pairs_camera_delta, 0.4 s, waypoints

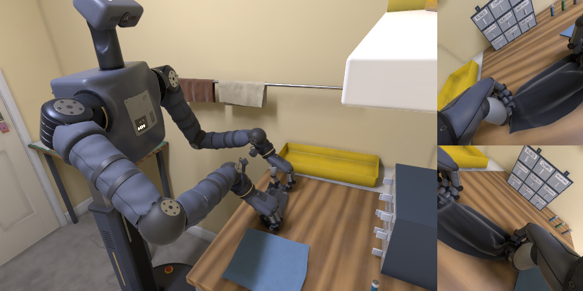R 162 248 871, 12 84 52, 94 6 -32, 2, tips 17 47 118, 21 62 124, 5 65 123, -13 66 122, -28 68 109. L 248 165 1027, 5 94 34, -90 -11 42, 2, tips 18 -46 118, 21 -61 123, 4 -65 123, -13 -66 122, -27 -67 109. Base. Camera 768, -8 -89 -44

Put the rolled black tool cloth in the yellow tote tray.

R: position x=+3 y=+1 z=-1 rotation rx=+0.0 ry=+0.0 rz=+0.1 grip=+16 thumb thumb_x=-2 thumb_y=-16 thumb_z=+6 index index_x=+0 index_y=+3 index_z=+1 middle middle_x=-1 middle_y=+1 middle_z=+1 ring ring_x=+0 ring_y=-1 ring_z=+0 little little_x=+0 little_y=-1 little_z=+0 | L: position x=-1 y=+0 z=+2 rotation rx=+0.0 ry=-0.1 rz=+0.1 grip=+16 thumb thumb_x=-2 thumb_y=+16 thumb_z=+6 index index_x=+0 index_y=-3 index_z=+2 middle middle_x=+0 middle_y=-1 middle_z=+2 little little_x=+0 little_y=+0 little_z=+0 | base forward=+0 left=+0 turn_left=+0.0
